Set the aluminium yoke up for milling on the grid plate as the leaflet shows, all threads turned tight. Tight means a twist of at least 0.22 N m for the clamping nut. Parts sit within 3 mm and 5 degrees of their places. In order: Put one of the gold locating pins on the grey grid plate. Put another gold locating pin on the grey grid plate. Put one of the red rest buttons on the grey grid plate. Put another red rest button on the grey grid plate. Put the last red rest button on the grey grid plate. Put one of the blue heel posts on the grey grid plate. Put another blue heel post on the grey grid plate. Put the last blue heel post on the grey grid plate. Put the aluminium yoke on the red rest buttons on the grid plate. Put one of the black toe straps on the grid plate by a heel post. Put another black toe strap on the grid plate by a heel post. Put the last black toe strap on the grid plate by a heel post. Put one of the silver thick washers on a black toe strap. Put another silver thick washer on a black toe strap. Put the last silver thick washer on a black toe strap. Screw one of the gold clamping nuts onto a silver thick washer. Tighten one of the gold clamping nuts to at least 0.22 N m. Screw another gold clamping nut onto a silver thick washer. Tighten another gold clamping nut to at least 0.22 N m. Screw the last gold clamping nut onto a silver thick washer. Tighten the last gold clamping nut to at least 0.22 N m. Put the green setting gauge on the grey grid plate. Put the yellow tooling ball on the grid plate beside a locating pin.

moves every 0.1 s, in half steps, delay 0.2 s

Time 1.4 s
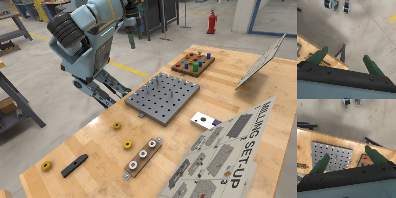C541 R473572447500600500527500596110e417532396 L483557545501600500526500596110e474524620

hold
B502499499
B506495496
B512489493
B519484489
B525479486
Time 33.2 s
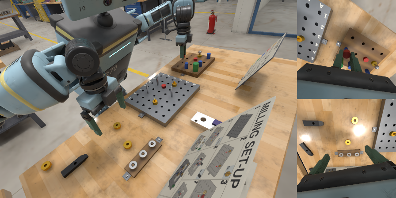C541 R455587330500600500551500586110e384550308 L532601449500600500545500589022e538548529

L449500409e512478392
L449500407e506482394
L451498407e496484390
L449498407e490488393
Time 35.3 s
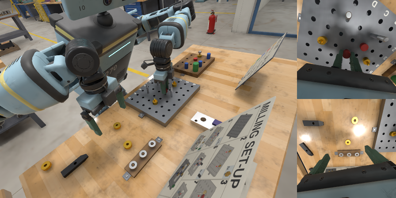C541 R455587330500600500551500586110e384550308 L500615394500600500546500589022e536546462

hold
L500502500
hold
hold
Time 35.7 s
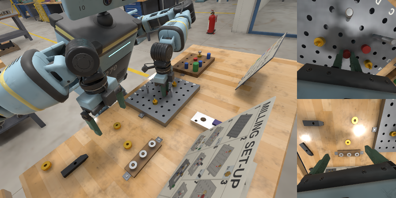C541 R455587330500600500551500586110e384550308 L501618394500600500546500589022e537548462

L500502500500500500513
hold
hold
hold
L500492500
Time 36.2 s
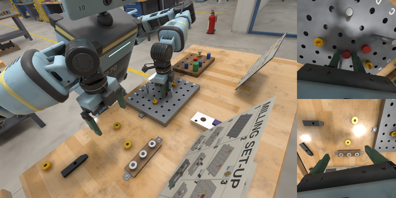C541 R455587330500600500551500586110e384550308 L501619394500600500546500589035e537549462

L500476500
L506456508
L515434521
L530432542500502500505e513462557
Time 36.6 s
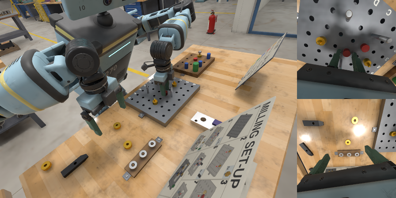C541 R455587330500600500551500586110e384550308 L501615394500600500546500589035e537547462

L546448565500504500500e520470579
L558470579500506502500e525490596
L563488588500508502500e524506604
L563498588500510500500e518512603
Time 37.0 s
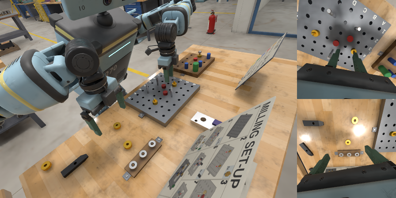C541 R455587330500600500551500586110e384550308 L509602405500600500547500588040e539540474

L565502588502510500500e512514607
L563502588502510500500e504516604
L563500588500512500500e496518602
L563500590500512500500e488516600
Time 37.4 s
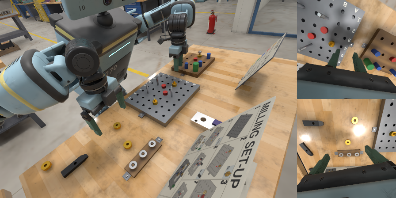C541 R455587330500600500551500586110e383550308 L523602425500600500554501584040e543542498

L563502590502510500500
L563500588502510500500
L565500588500510500500
L563506586500508500500
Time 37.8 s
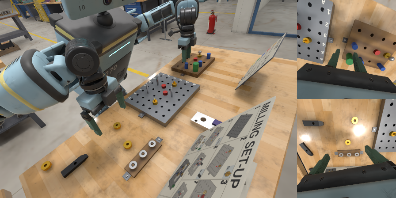C541 R455587330500600500551500586110e383550308 L538602445500600500561500579040e541547520

L561514586502508500500e470520566
L554526575502508498500e471518558
L541544556
L528550536
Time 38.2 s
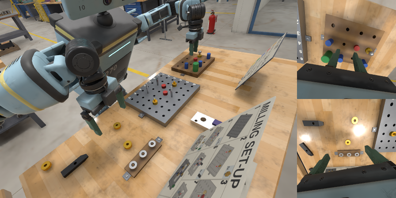C541 R455587330500600500551500586110e383550308 L552604464500600500566500575040e535552538

L513540517500500500500
L502524504
L500510500
hold
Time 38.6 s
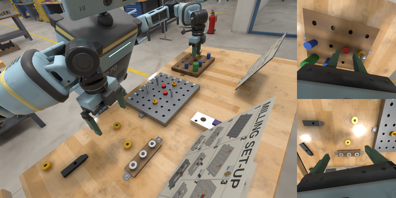C541 R455587330500600500551500586110e384550308 L557613471500600500567500574040e532557544

hold
L498504498
L498510498
L498518500
L500524500
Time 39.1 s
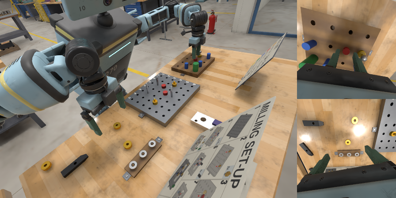C541 R455587330500600500551500586110e384550308 L557614470500600500567500574040e532558544

L500520500
L500512500
L500506500
hold
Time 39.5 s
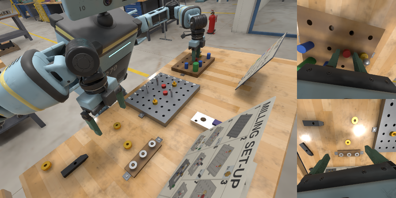C541 R455587330500600500551500586110e384550308 L557618470500600500567500574040e532559544

hold
L500500500500500500471
hold
hold
hold
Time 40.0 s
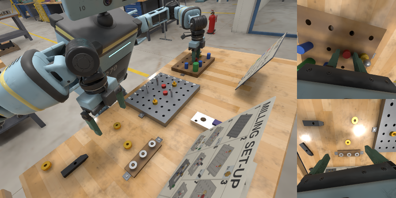C541 R455587330500600500551500586110e384550308 L557619470500600500567500574039e532559544

L500498500
L500484500
L500468498
L494448494
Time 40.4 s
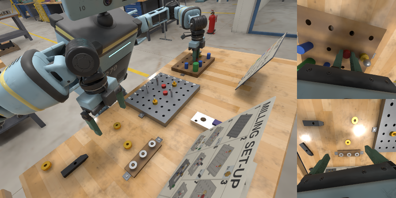C541 R455587330500600500551500586110e384550308 L557619470500600500567500574022e532559544

L485430483e505472486
L464434462e511466475
L447450439e520468459
L436472426e527474443
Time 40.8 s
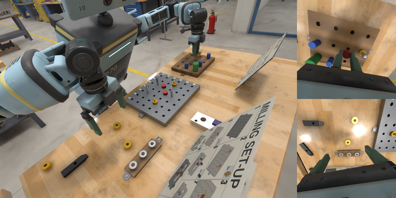C541 R455587331500600500551500586110e384550308 L555608469500600500567500574022e532556543

L430486420e530478432
L426496420e528478425
L426500420e525476419
L428500420e521478411
